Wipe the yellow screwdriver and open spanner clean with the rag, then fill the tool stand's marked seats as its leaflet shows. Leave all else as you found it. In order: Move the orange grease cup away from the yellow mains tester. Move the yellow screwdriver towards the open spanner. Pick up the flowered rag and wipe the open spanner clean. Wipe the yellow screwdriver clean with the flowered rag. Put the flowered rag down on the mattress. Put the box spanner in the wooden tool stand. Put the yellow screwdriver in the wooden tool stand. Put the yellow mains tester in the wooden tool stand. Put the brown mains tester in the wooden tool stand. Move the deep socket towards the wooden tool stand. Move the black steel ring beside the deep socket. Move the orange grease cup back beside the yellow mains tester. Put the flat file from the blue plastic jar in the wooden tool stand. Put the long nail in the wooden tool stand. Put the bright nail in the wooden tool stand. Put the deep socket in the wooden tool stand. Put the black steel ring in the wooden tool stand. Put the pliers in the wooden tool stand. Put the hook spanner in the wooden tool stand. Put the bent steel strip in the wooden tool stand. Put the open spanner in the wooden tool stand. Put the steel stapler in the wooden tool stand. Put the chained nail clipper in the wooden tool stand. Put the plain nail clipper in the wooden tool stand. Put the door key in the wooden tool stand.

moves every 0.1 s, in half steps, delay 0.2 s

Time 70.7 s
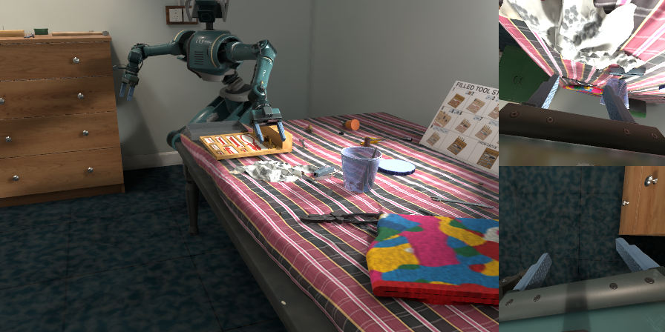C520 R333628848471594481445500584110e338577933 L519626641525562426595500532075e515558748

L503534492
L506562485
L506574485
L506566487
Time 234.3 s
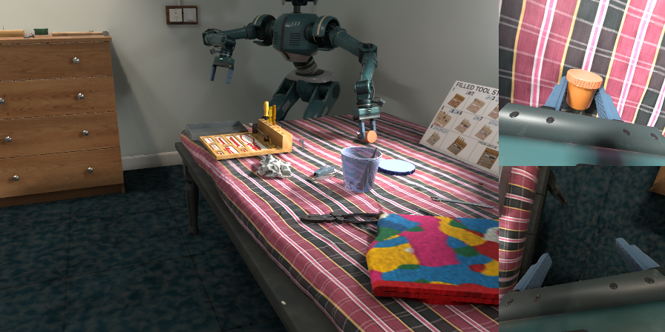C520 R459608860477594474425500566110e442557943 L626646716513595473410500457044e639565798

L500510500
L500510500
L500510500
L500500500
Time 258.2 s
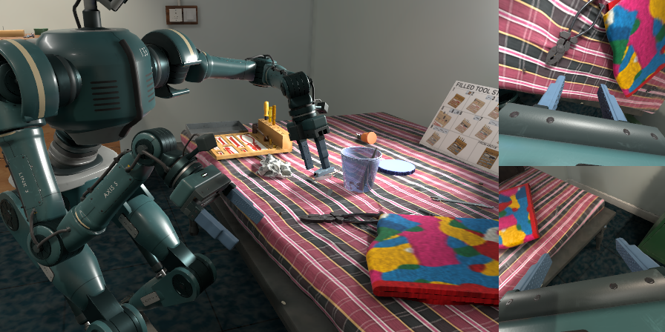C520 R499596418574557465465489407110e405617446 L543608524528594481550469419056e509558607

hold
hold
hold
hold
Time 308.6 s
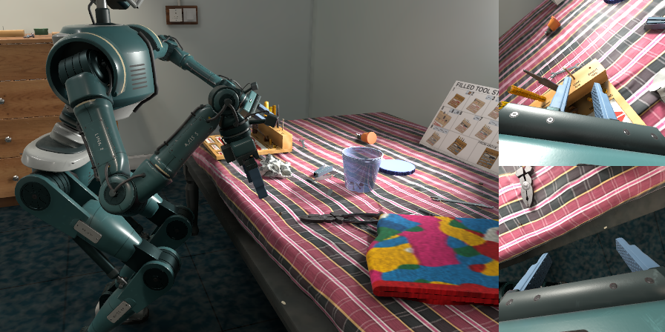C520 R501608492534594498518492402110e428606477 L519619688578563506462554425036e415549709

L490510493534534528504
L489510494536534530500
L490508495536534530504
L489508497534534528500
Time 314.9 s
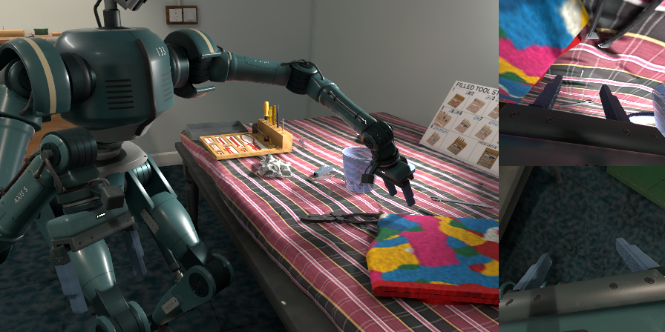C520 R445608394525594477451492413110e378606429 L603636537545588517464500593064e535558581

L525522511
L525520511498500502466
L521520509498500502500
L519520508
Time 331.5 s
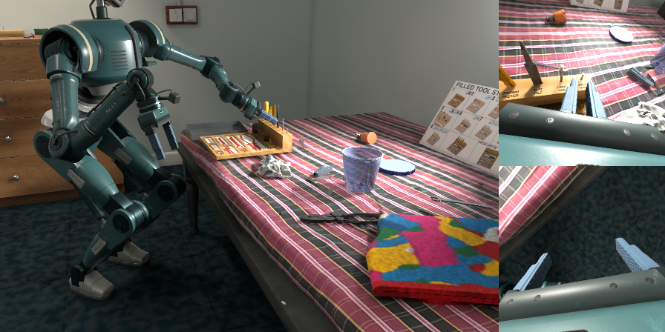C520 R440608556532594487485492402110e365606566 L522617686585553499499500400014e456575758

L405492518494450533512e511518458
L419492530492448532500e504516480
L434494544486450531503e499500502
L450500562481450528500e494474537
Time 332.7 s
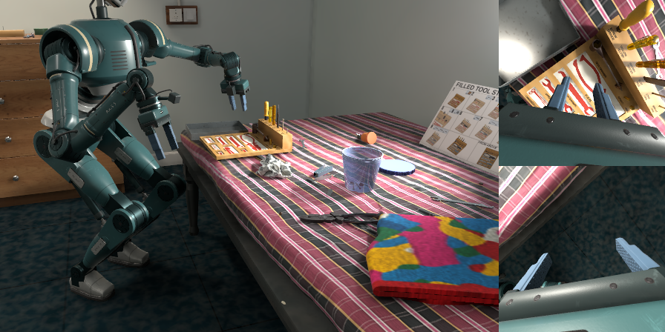C520 R440608556532594487485492402110e365606566 L487614724511597521591498460040e442561780

L498502589469452504503
L502500587468452501500
L506504582469452499504
L519512576468452497500
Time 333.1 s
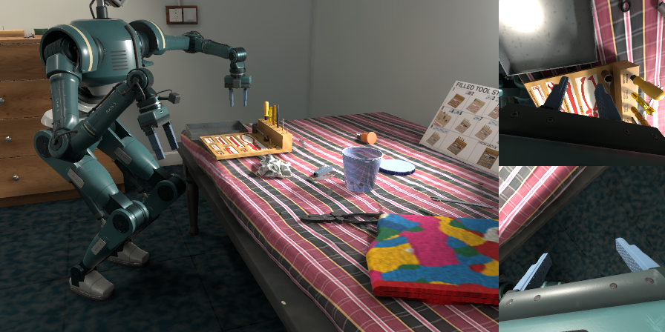C520 R440608556532594487485492402110e365606566 L486615742501600502600499491046e429549790

L533520570468452492503
L548528564470452484500
L560536558473452479504
L567542553474452480500
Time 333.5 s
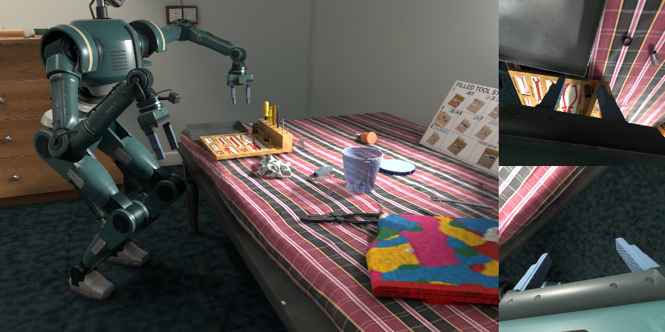C520 R439608556532594487485492402110e365606566 L491618760509597476594499533053e419536793

L573546550474452480503
L576548549474452477500
L572546547475454478504
L562538542478460482500
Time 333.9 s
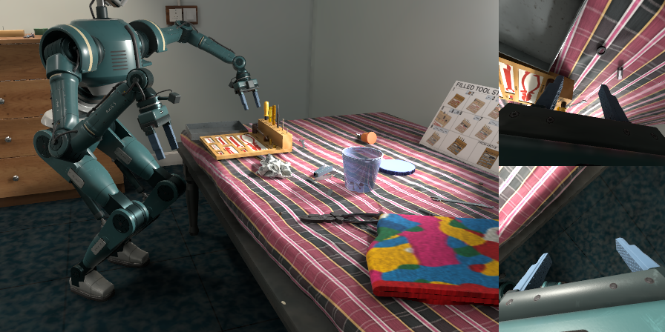C520 R439608556532594487485492402110e365606566 L507627773535587466575495566060e423543793

L550532533482468486500
L544530528484472487500
L531520519489480490500
L512508507
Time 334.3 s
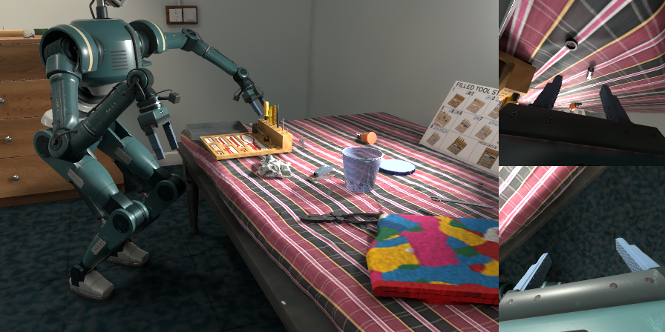C520 R439608556532594487485492402110e365606566 L518634781554577466555498583064e427549791

hold
hold
hold
hold
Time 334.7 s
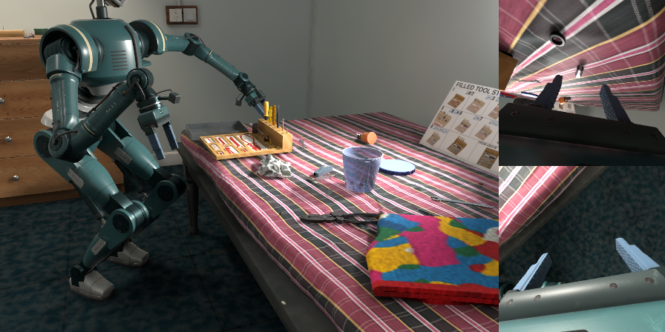C520 R439608556532594487485492402110e365606566 L522637784560573468547500588064e429553789

L511512492500500500482
L521522486500500500467
L523526483e514538487
L521524486
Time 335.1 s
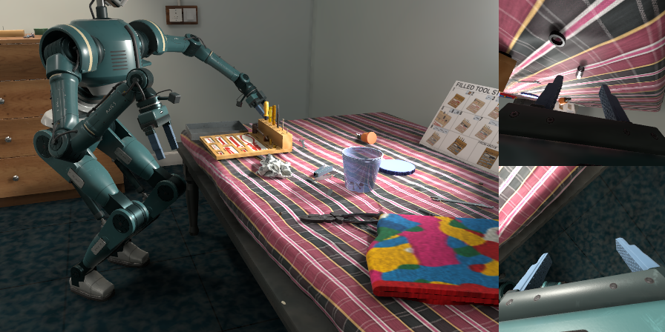C520 R439608556532594487485492402110e365606566 L524640782560573468548500588053e431556788

L519524490
L522518489
L516520490
L514520491
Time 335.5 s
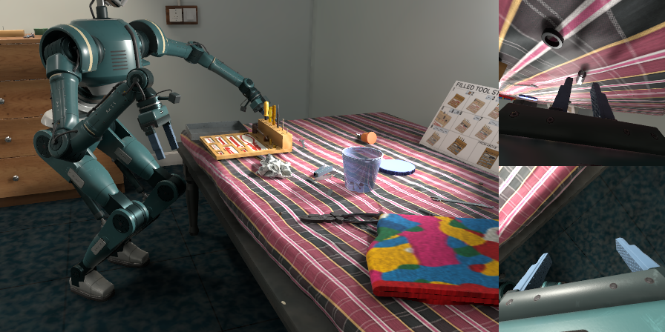C520 R440608556532594487485492402110e365605566 L529644780560573468548500588031e433562786

L510512494
hold
hold
hold
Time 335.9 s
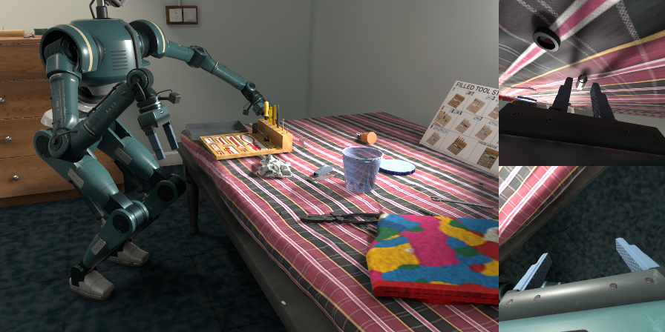C520 R440608556532594487485492402110e365606566 L531647778560573468548500588031e436566783

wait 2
L500504500e496512500
L500510500
L499512502
L501510503
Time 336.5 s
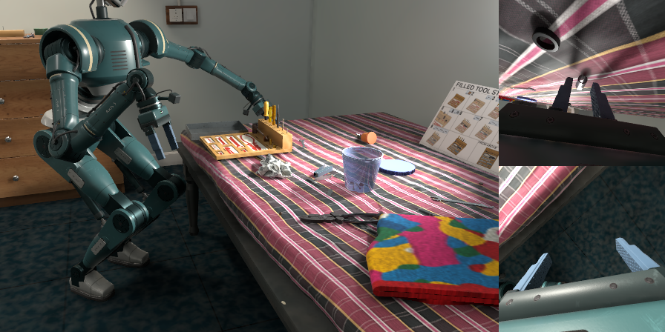C520 R439608556532594487485492402110e365606566 L531649778560573468548500588031e436568782

L500512500
L500500500
hold
hold
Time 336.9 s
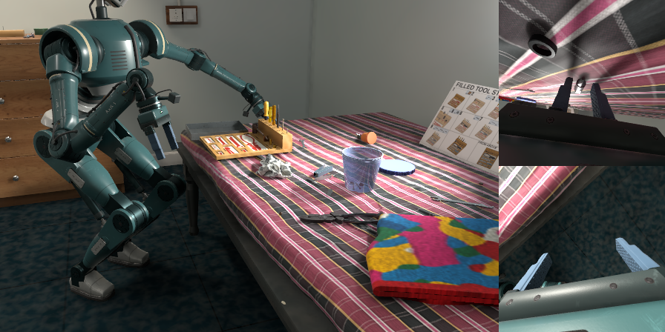C520 R439608556532594487485492402110e365606566 L531649778560573468548500588031e436569782

hold
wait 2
L499500497
L499502497500500500469
hold
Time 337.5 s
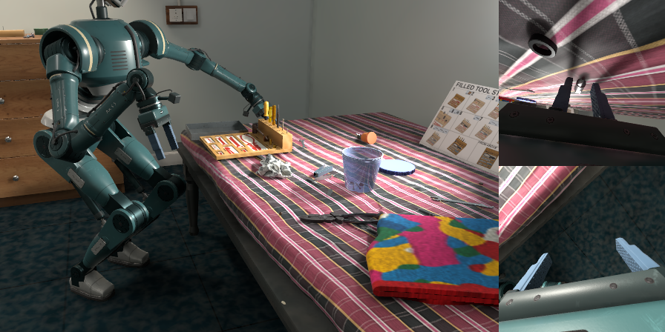C520 R439608556532594487485492402110e365606566 L531649778560573468548500588031e436569782

hold
hold
hold
hold
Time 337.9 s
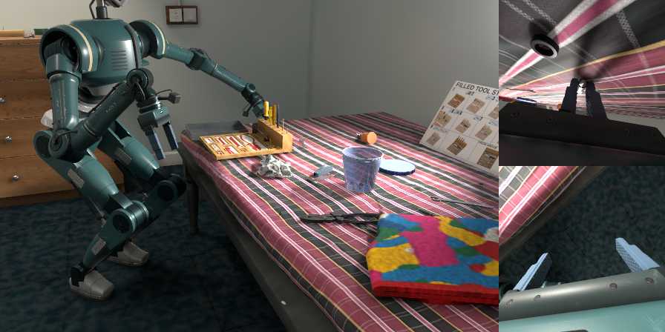C520 R439608556532594487485492402110e365606566 L531649778560573468548500588014e436569782

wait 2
L500468500500498500500e487482516
L499436497500500500500
L487418486506516505500
L470420471514532512500
L457424462518542516500
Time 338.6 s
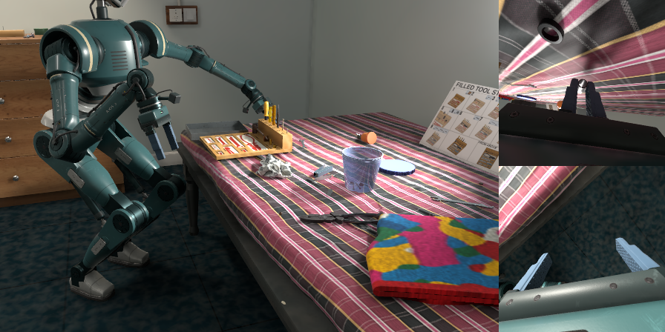C520 R440608556532594487485492402110e365606566 L531642778560573468547500588014e433564785

L451428456519548519500
L448430457521550520500
L450432458524550519500
L452436454524550519500
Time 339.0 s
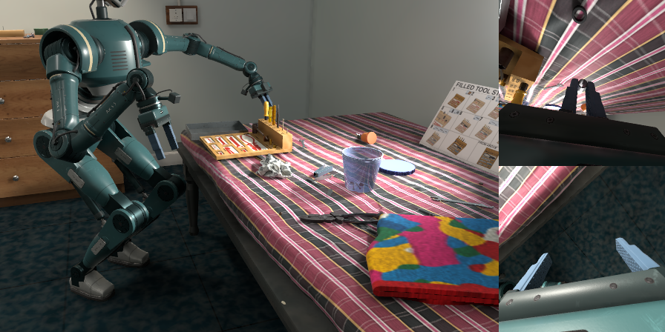C520 R440608556532594487485492402110e365606566 L521624769538585463574496567014e429550790

L455444449522550518500
L461456441523550512500
L467468433528550503500
L472482424529550497500
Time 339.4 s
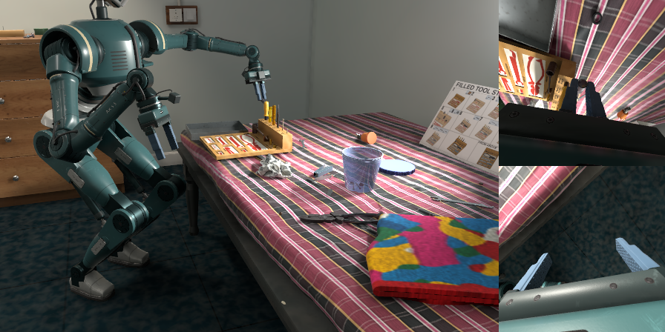C520 R439608556532594487485492402110e365606566 L511611759514594470594497535014e430549789

L478492416529550493500
L482498414528548490500
L483500412528548490500
L483500412529548493500
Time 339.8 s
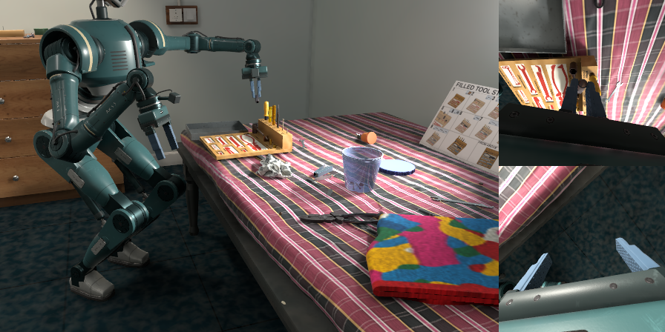C520 R439608556532594487485492402110e365606566 L505607742509599488599490496014e436554786

L486500411529548493500e555526452
L486500411528548490500e555518447
L486500411528548490500
L486502411528548490500
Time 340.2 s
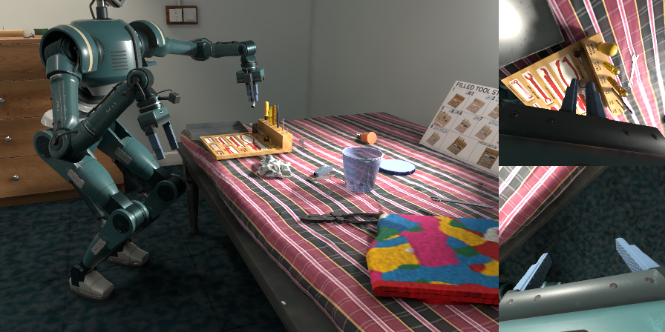C520 R440608556532594487485492402110e365606566 L502607725514599504592489463014e444559778

L488500410528548490500
L501502417526548489500
L519508426525548486500
L547514441521548482500
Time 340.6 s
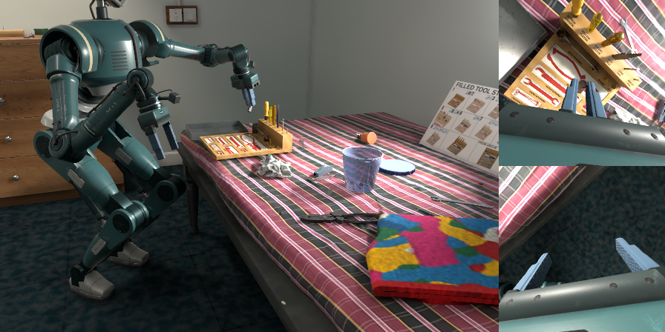C520 R439608556532594487484492402110e365606566 L500607703528594519567495426014e458566760

L567522454514546478500
L558536472508536481500
L535544485504522488500e498506499
L516530495501510494500e497504501
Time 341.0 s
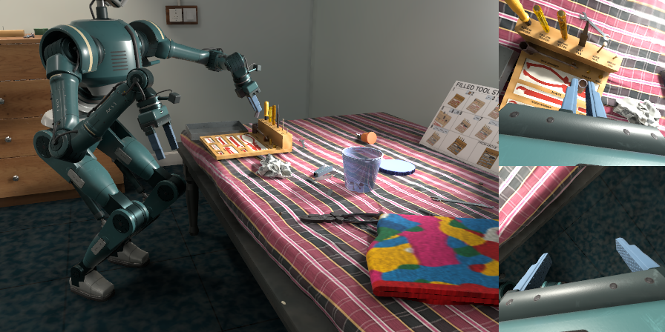C520 R439608556532594487485492402110e365606566 L509609692545587520541500409014e462567753

L505510498e499502502
hold
hold
hold
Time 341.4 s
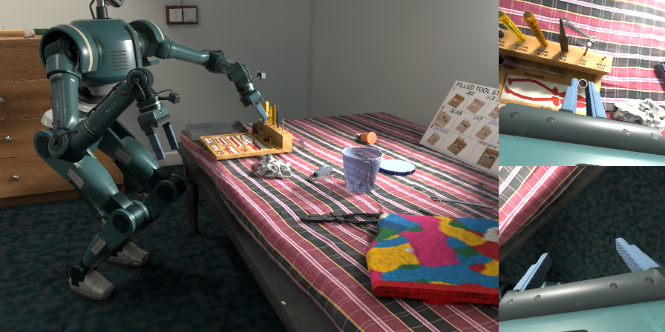C520 R439608556532594487485492402110e365606566 L513616689552584517531500405014e462569752

hold
L513520505504500488500
L527542509509500475500
L528550510510500472500
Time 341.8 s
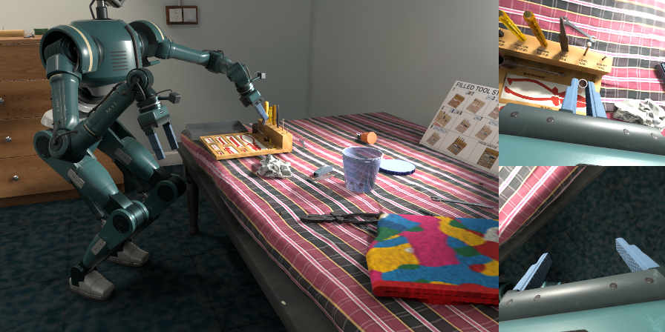C520 R439608556532594487485492402110e365606566 L515617690554582518531500405014e461569752

L525544509508500472500
L518538505506500480500
L508530502
L502516501
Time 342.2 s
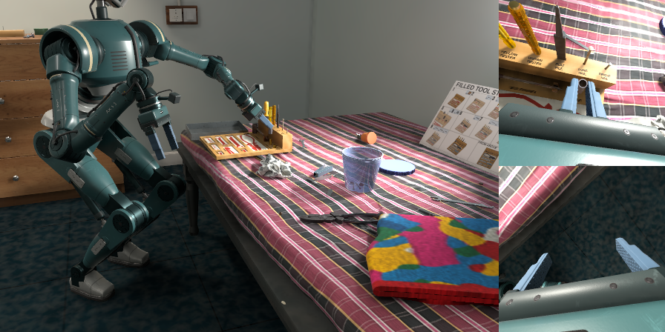C520 R439608556532594487485492402110e365606566 L520626692568570522531500405014e460574751

hold
L500500500501500498500
L500500500
L500500500500500500500
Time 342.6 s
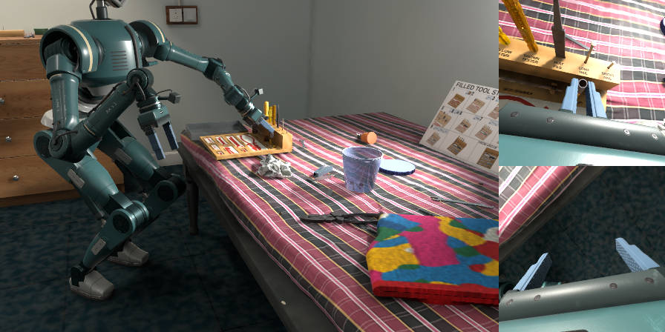C520 R440608556532594487485492402110e365606566 L520629692570568523531500405014e460576750

L500502500
L500504500
L500508500
L500512500
L500512500
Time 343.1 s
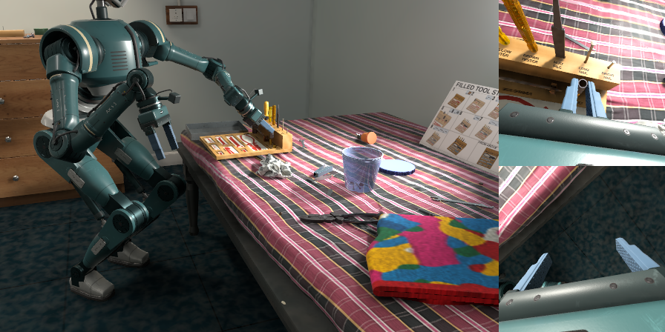C520 R439608556532594487485492402110e365606566 L520630692570568523531500405014e460576749

L500512500
L500500500
hold
hold
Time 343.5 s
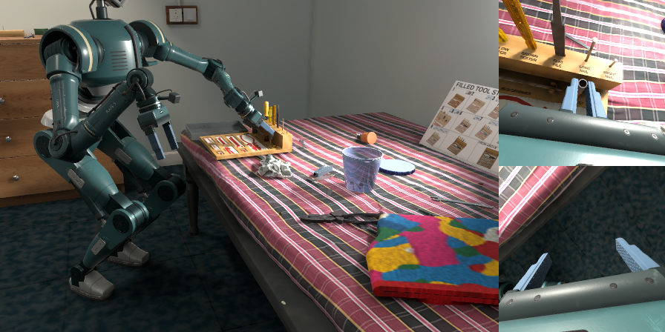C520 R439608556532594487485492402110e365606566 L521631692570567523531500405014e460577749

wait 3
L500500500
L500504500
L498510499
L498514499
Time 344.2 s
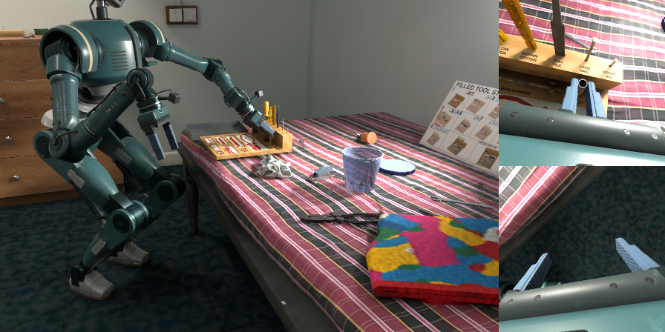C520 R439608556532594487485492402110e365606566 L521631692570568523531500405014e460577749

L500500500500500500500
hold
L500500500
L500500500
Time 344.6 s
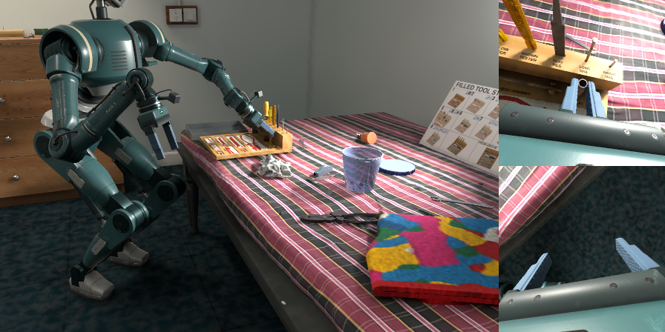C520 R439608556532594487485492402110e365606566 L520631692570568523531500405014e459577749

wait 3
L500502500499500502500
L498504499
L500506500
L500508500
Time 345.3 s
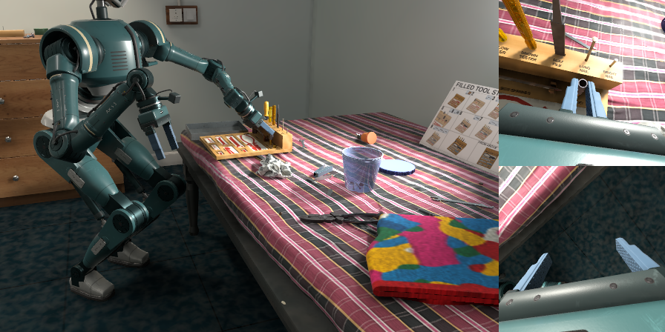C520 R440608556532594487485492402110e365606566 L521631692570568523531500405014e459577749

L500508500
L500508500
L502506501
L501506503
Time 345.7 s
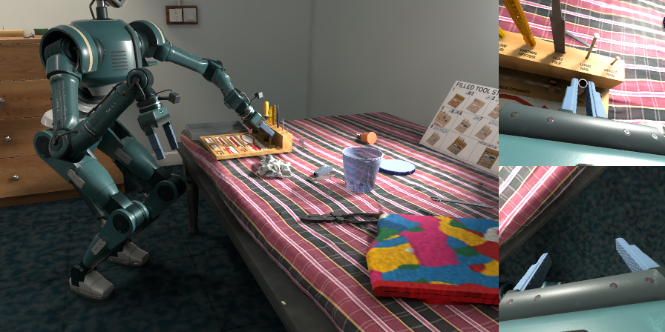C520 R439608556532594487485492402110e365606566 L520633692569568523531499405014e459578749

L501508503
L502508501
L502506501
L502504501
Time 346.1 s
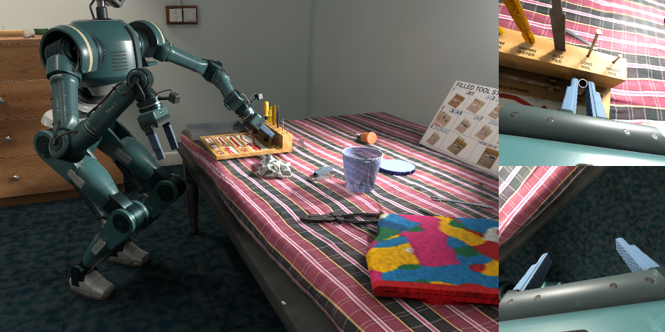C520 R439608556532594487485492402110e365606566 L520634692569569522531499405014e459579749

L502504501
L502504501
L502504501
L502504501
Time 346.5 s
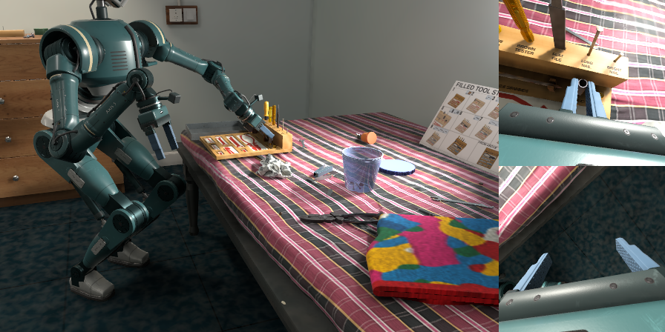C520 R439608556532594487485492402110e365606566 L520635692569569522531499405014e459579749

L502504501
L502504501
L502506501
hold
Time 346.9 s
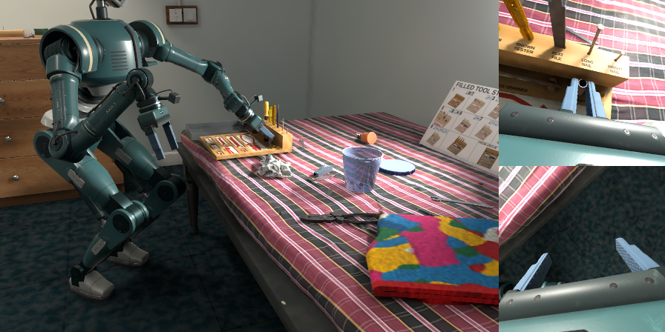C520 R439608556532594487485492402110e365606566 L520636692569568522531499405014e459579749

hold
L502506501
L500506500
hold
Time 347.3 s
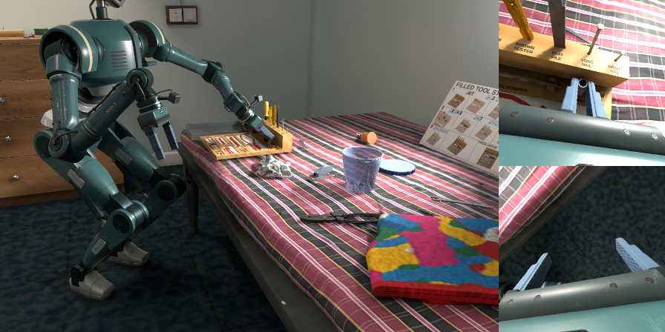C520 R439608556532594487485492402110e365606566 L520636692570568522531499405014e459579748

L499508502
L501508503
hold
L504508502
hold
L503506499
hold
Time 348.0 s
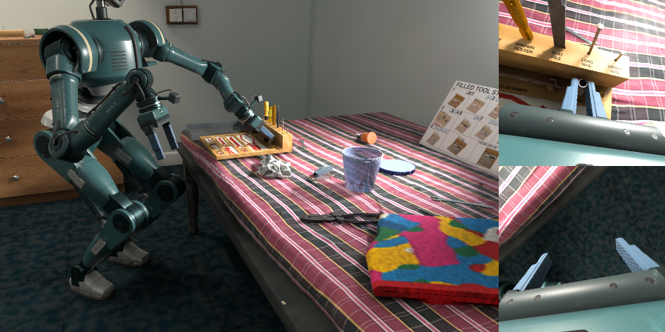C520 R439608556532594487485492402110e365606566 L520636692570568522531499405014e459580748

L500506500
hold
L498508499
hold
L496506503
L496508503
L496508503
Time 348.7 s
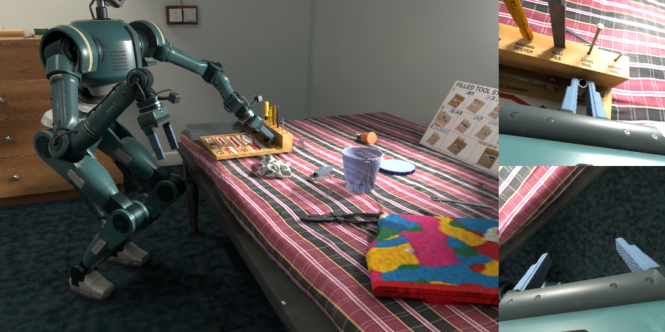C520 R439608556532594487485492402110e365606566 L520636692570568523532499405014e459580748

L497508505
hold
L498508508
L501510507
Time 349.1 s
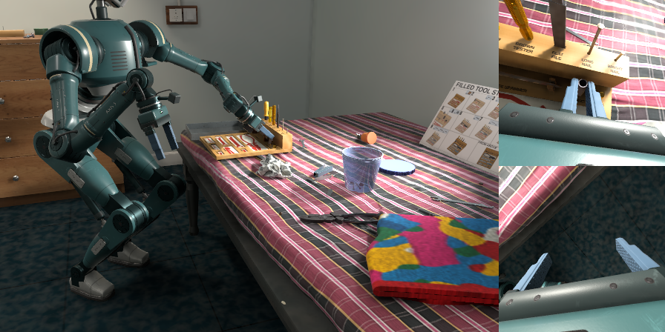C520 R439608556532594487484492402110e365606566 L520636692570568522531499405014e458580749

hold
L503510508
L504508509
L505508507
L506508505
L509508505
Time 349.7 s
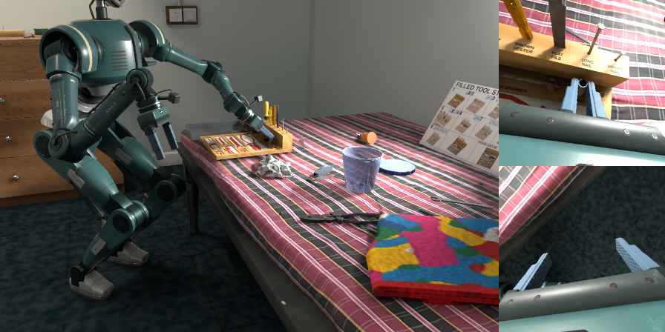C520 R439608556532594487485492402110e365606566 L520636692570568521531499405014e458580749

hold
L505508503
L504506502
L500506500
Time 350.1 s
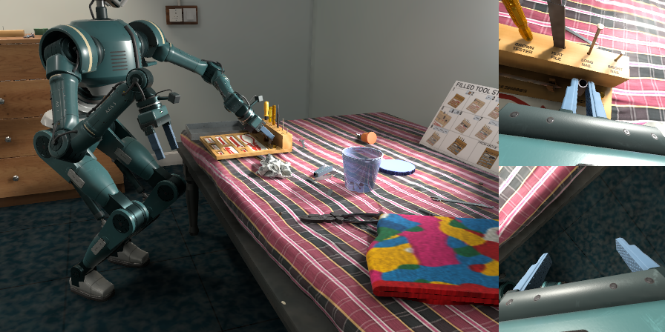C520 R439608556532594487485492402110e365606566 L520636692570568522531499405014e459580748

L497506501
L496508500
hold
hold
hold
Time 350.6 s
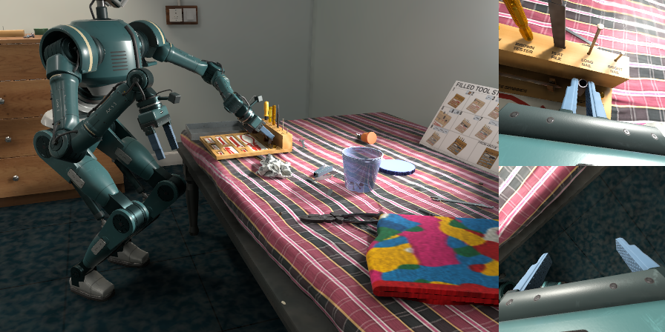C520 R439608556532594487485492402110e365606566 L520636692570567523531499405014e458580748

L495508497
hold
L494510499
L492510498
hold
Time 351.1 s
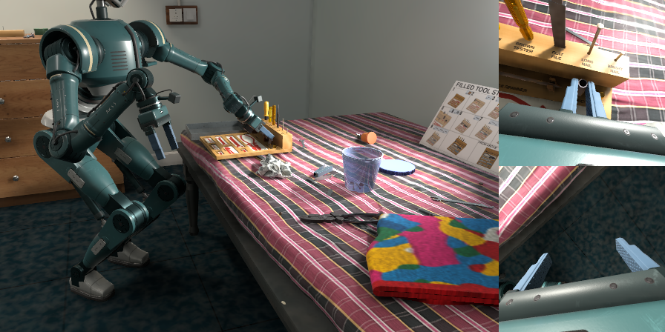C520 R439608556532594487485492402110e365606566 L520636692570567523532499405014e458580748

L499502497
L499504497
L501504498500502500500
L500506500501502498500
